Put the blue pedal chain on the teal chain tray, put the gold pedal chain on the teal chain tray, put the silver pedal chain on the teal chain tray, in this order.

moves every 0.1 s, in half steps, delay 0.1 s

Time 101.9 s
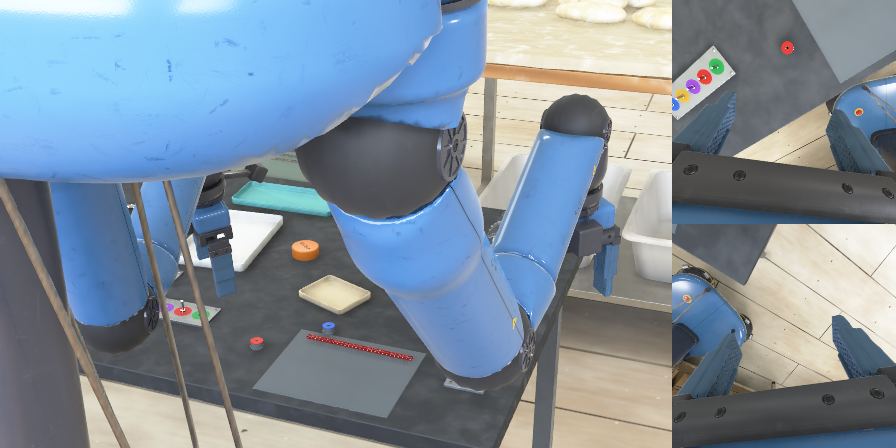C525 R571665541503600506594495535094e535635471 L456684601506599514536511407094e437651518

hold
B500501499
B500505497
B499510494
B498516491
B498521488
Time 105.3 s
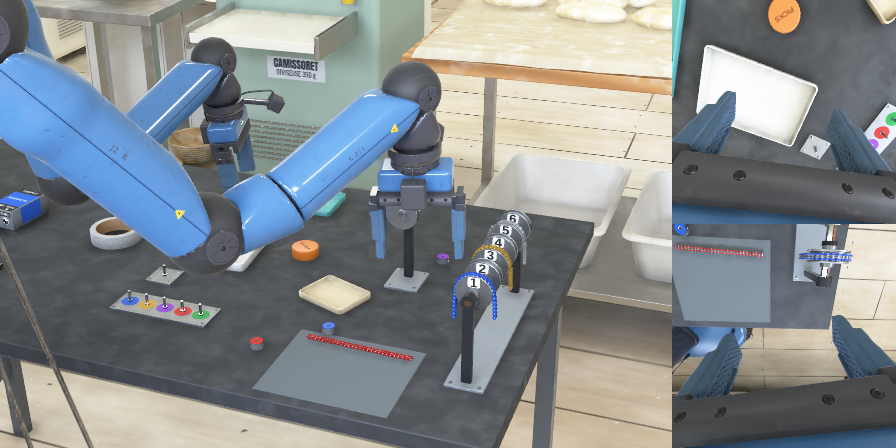C525 R529665576506600504598495483094e462635533 L459684685513599509484511402094e401651623

hold
hold
hold
hold
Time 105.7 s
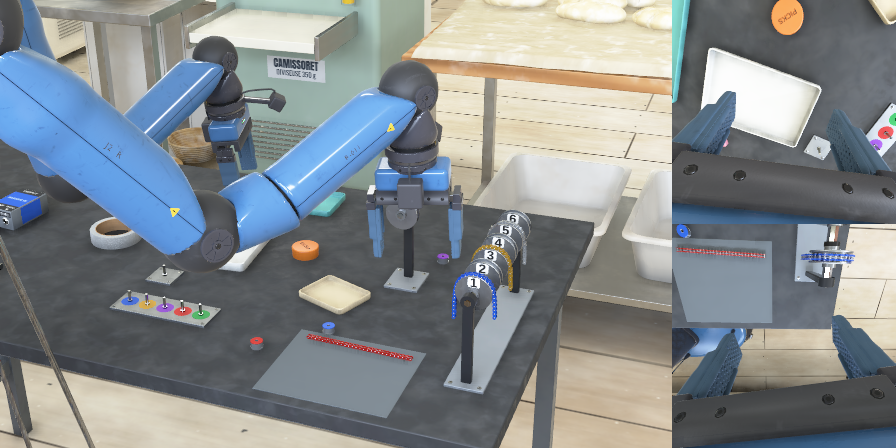C525 R528665576506600504598495482094e461635534 L460684686513599509484511402094e401651625

hold
hold
hold
hold
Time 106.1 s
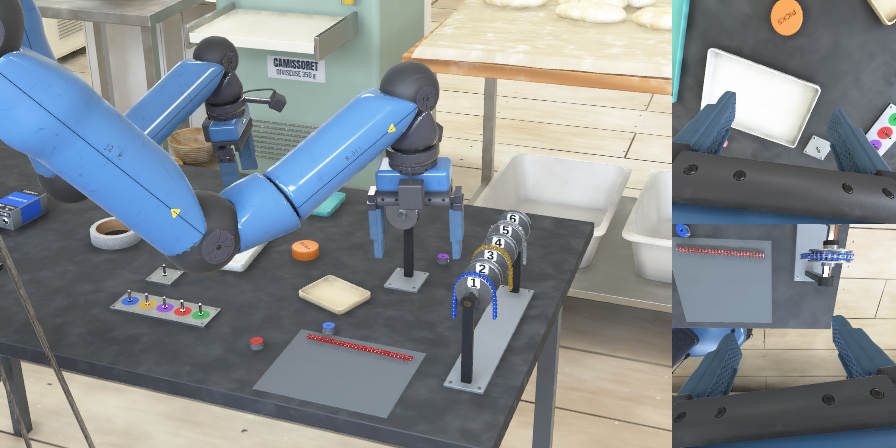C525 R528665576506600504598495482094e461635534 L460684686513599509484511402094e401651625

hold
R496500490501502497500 L508494490501500497489
R492500479504504495500 L516490480501502497478
R484498463505506492500 L529482463501504494500
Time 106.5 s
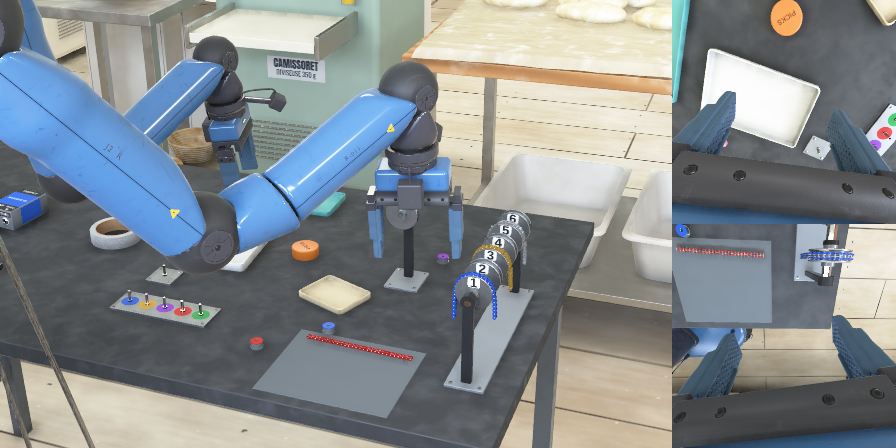C525 R528665575507600504598494481094e461635534 L460684685514599509484511402094e401652624

R477498448505508490500 L542474447501504490467
R472500433506512487500 L554468435501504487500
R468500423508514486500 L560464427502506485469
R467500421507512489500 L564464422499506484500
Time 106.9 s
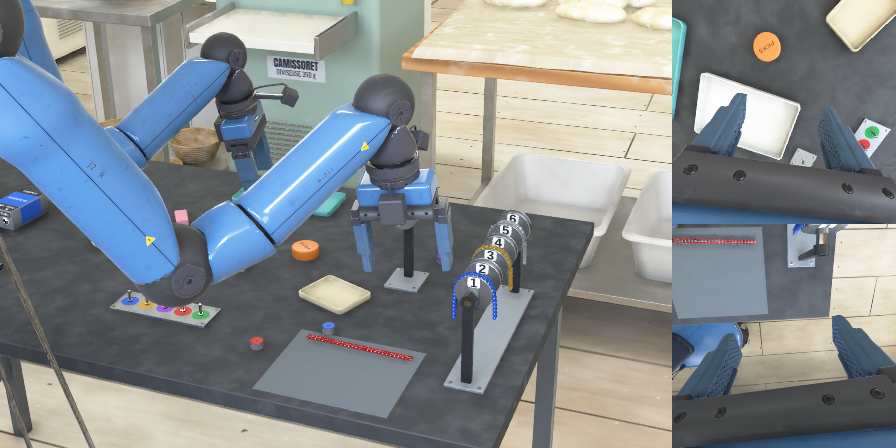C525 R524665564515599508596488474094e452643525 L470679675520597509481513403067e401652621

R465500423504512491500 L565464423498506485487
R469500432502512492500 L566462425498506485500
R475500442502510492500 L565462423498508485495
R483500459501508494500 L565464423497508483500
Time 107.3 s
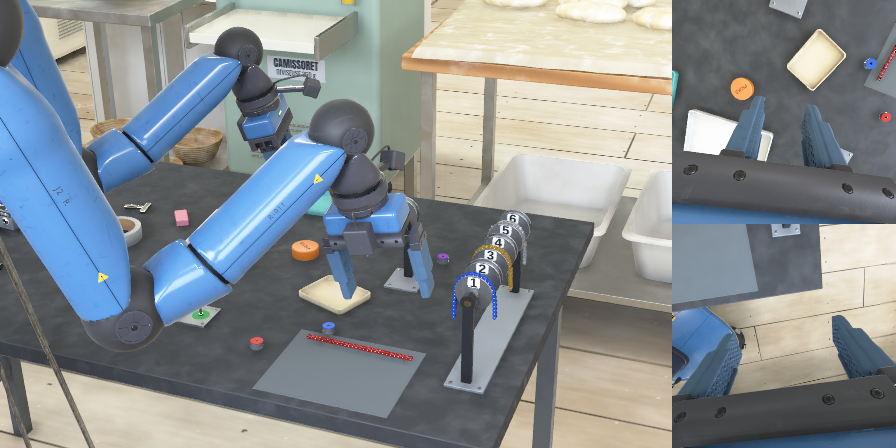C525 R516665547524597510592481465094e439650515 L484670657532595508479516404040e404652618

R488500474501506497500 L564464422495508484500
R494500487 L564462422493508485500
L565462423492508484500
L564464422490508485500
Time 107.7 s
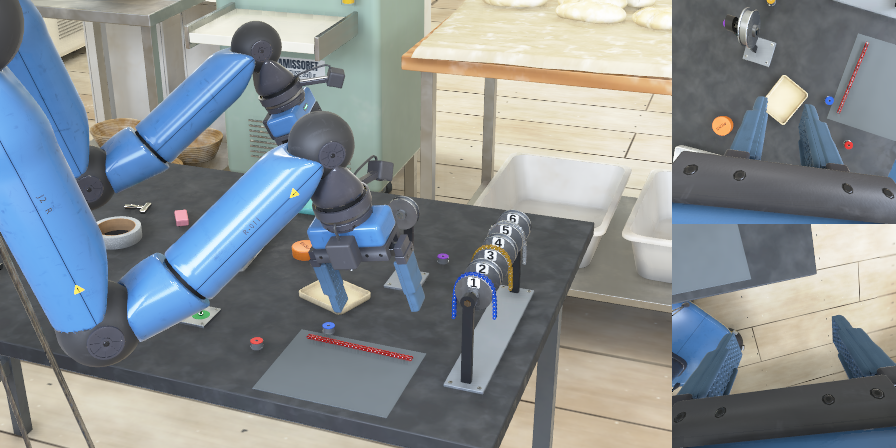C525 R514665541527596510589479461094e434651512 L499662640543590503475515404035e409651616

L564462422490508485500
L563460420489508486500
L563462420490508488500
L563462420490508488500
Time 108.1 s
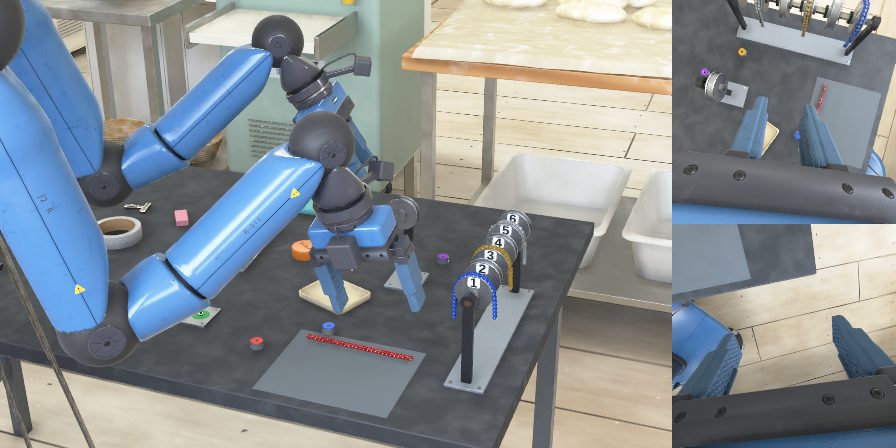C525 R514665541527596510589479461094e434651512 L513654623552585494471512405035e417649614

L563460420487508487500
L561460421485510488500
L561462424485510488500
L555466430486508490500
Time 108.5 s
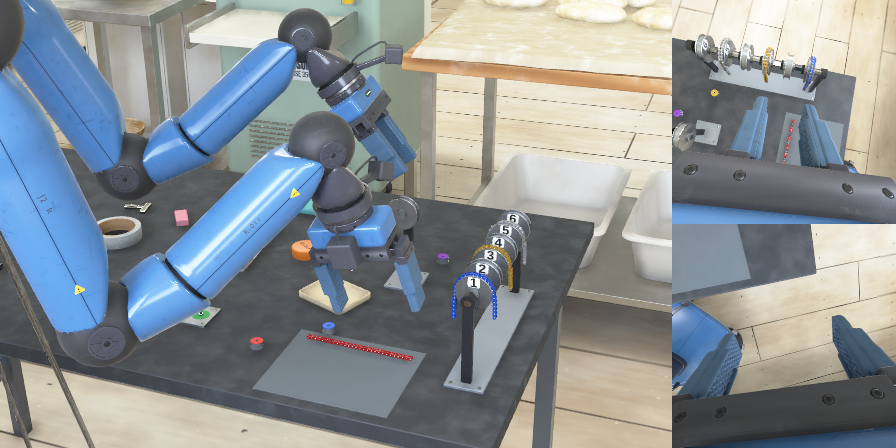C525 R514665541527596510589479461094e434651512 L528645605559579483465506406035e427644611

L545470441489508493500
L532478456491506494500
L519486474
L510494489
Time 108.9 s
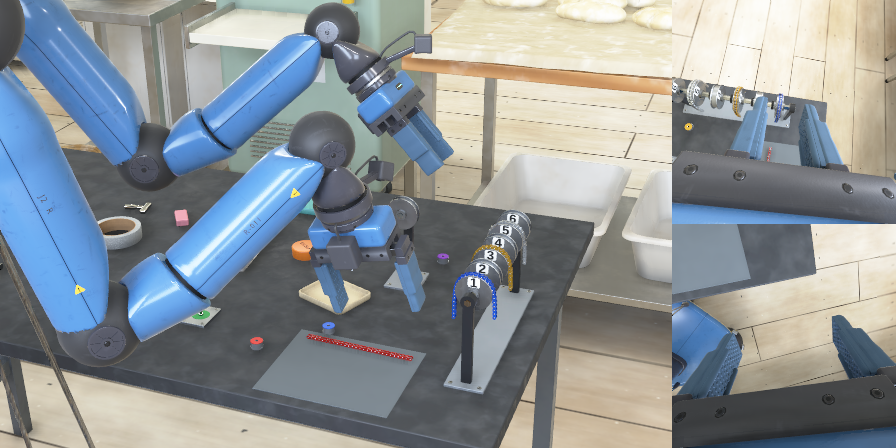C525 R514665541527596510589479461094e434651512 L538639592562574474460501408035e435640608

L501498497499500498500
hold
hold
hold
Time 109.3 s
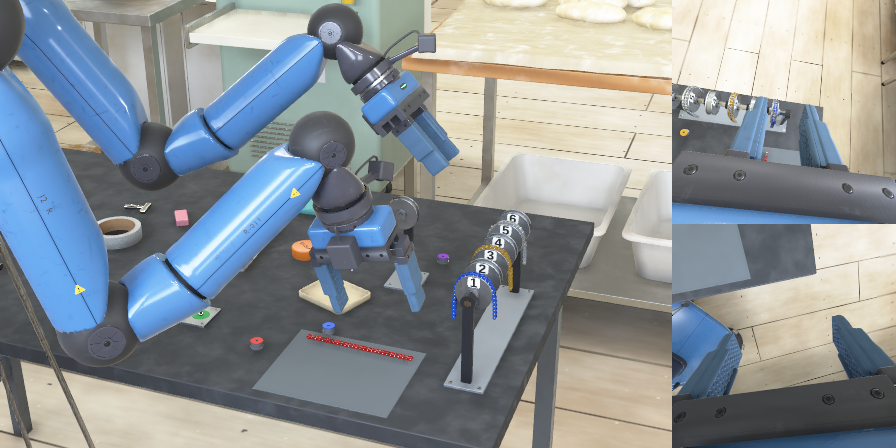C525 R514665541527596510589479461094e434651512 L539639591563573473460500408035e435640608

R500508500e497508499 L500506500e501506502
R500520500e497522499 L500520500e501520502
R500534500e497536499 L500534500e501534502
R500544500e496542498 L500546500e498542501
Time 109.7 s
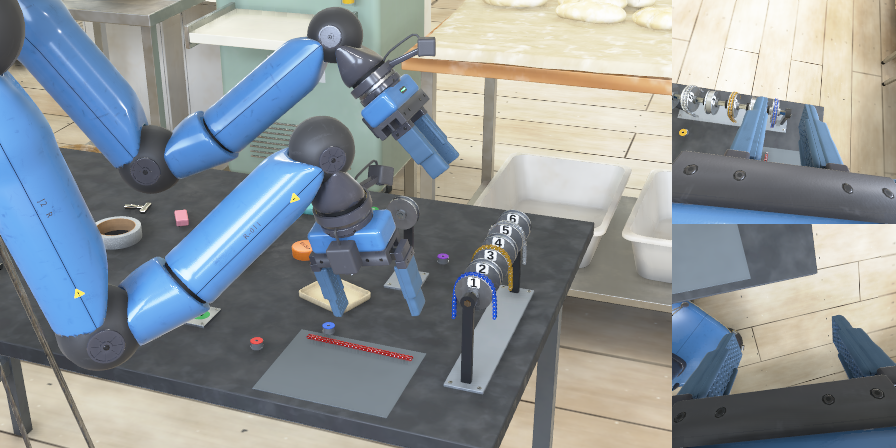C525 R514667541527596510589479461094e434653512 L539641591563573473460500408035e435642608

R500552500e493544497 L500552500e496544500
R500546500e496542498 L500546500e498542501
R500538500e499540498 L500538500e501540502
R500536500e500540500 L500536500e503538501
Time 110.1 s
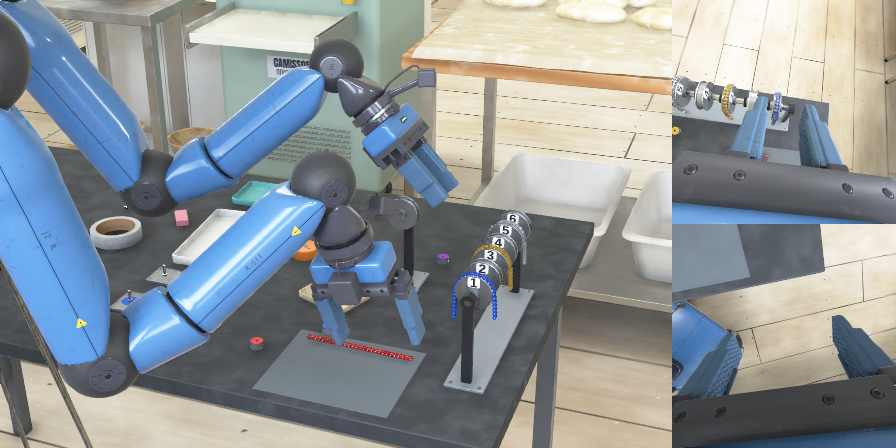C525 R514678541527596510589479461094e433663512 L539652591563573473460500408035e434651608

R498540501e497540499 L500538500e501540502
R498538501e497540499 L500538500e501540502
R500536500e499540498 L500536500e501538502
R500536500e500540500 L500536500e501538502
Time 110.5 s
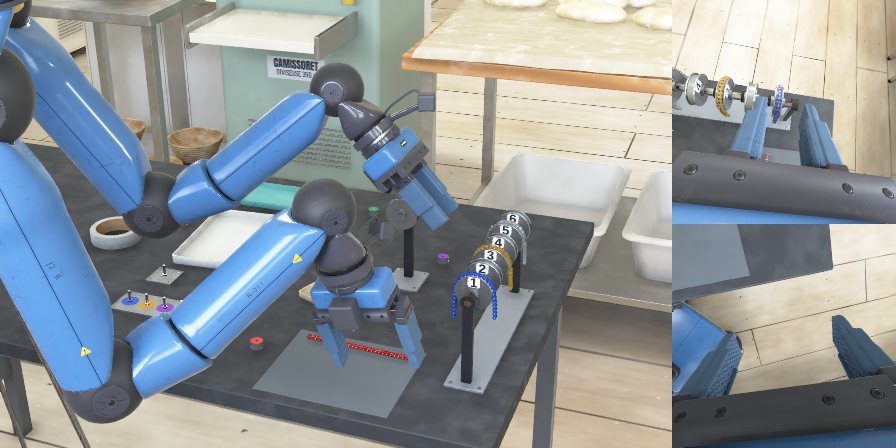C525 R514687541527596510589479461094e433671512 L539660591563573473460500408035e435660608

R499536498e500540500 L500536500e503538501
R499530498e503540501 L500530500e506538501
R500516500e506528501 L497516499e506526501
hold
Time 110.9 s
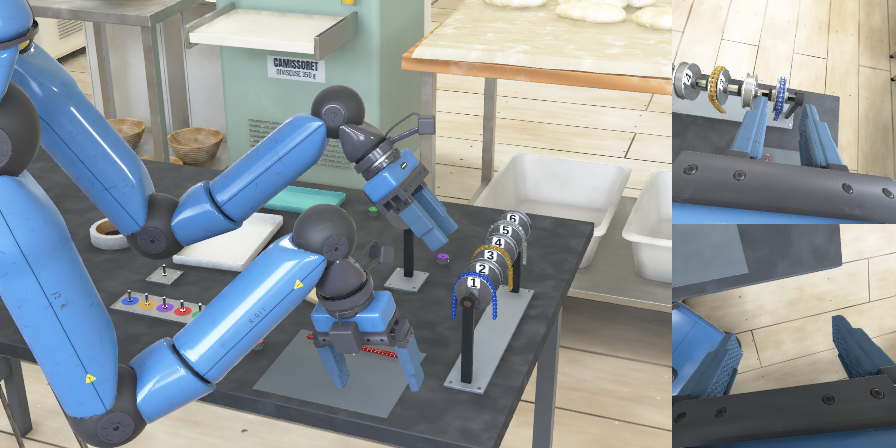C525 R514694541527596510589479461094e434680512 L539668591563573473460500408035e435669608

hold
L500500500
hold
hold
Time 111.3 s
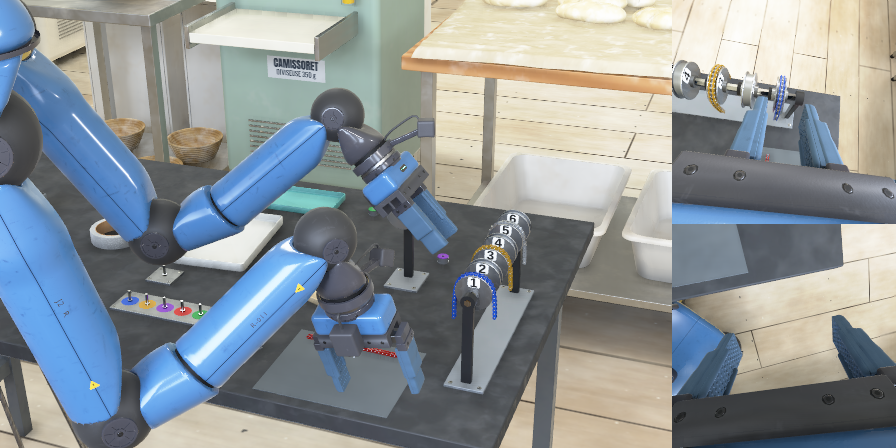C525 R514695541527596510589479461094e434681512 L539668591563573473460500408035e435670608

L500514500500500500497
L500532500500500500496
L503556501
L504574502
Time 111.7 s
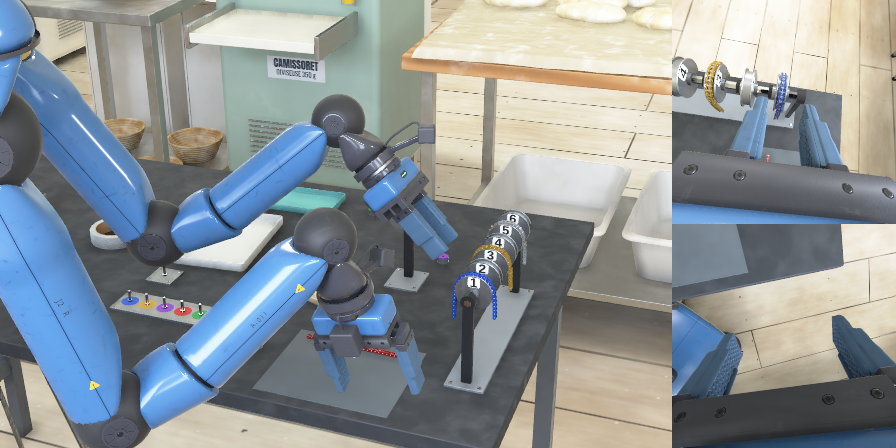C525 R514695541527596510589479461094e434681512 L539672591563573473460500408035e434671608

L506584501
L509580499
L510568496
L510552494
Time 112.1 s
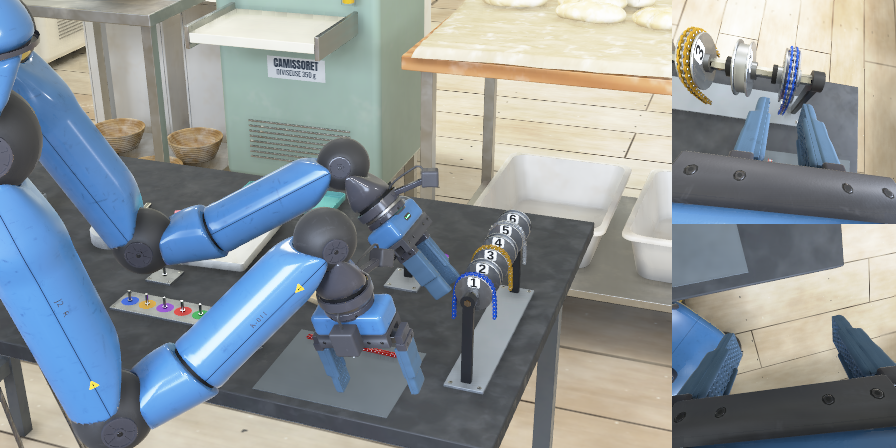C525 R514695541527596510589479461094e434681512 L541689591563573473460500408031e429674608

L508534495
L508518497
hold
L500500500
